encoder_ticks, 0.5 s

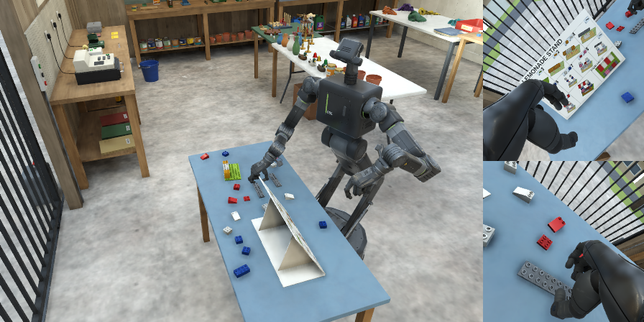R joints 20 18 -37 101 -6 -87 59, 470 -152 53, 0 -1 -100, 92 -38 1, 23, tips 16 20 107, 17 72 106, 6 43 73, -10 40 65, -21 39 59. L joints 24 63 7 102 83 -90 -21, 423 424 312, 0 0 -100, -82 57 0, 47, tips 15 -15 124, 24 -78 125, 7 -77 125, -10 -40 66, -21 -39 59. Torso joints 335. Base. Camera 1476 1058 1260, -49 -67 -56, -79 61 -3
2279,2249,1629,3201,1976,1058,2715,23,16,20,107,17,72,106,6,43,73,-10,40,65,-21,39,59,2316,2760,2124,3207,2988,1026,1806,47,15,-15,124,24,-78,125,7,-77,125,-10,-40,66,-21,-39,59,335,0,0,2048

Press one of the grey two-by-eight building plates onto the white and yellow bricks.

2266,2243,1623,3166,1969,1103,2723,26,16,19,106,16,76,107,6,43,75,-10,40,67,-21,39,60,2316,2760,2125,3207,2988,1026,1806,47,15,-15,124,24,-77,125,6,-77,125,-10,-40,66,-21,-39,59,336,0,0,2048
